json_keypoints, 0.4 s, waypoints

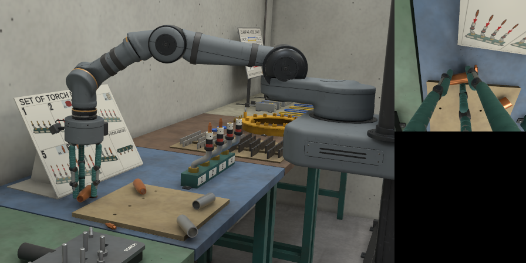R 694 140 23, 3 0 -100, 74 -67 2, 39. Base. Camera -125 1228 475, 40 -89 -21, -91 -42 3
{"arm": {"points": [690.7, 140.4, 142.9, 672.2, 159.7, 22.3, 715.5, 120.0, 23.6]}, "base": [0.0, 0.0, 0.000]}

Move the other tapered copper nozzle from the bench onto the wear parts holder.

{"arm": {"points": [634.4, 121.5, 151.4, 618.9, 138.0, 30.9, 655.6, 104.4, 31.9]}, "base": [0.0, -0.1, 0.000]}
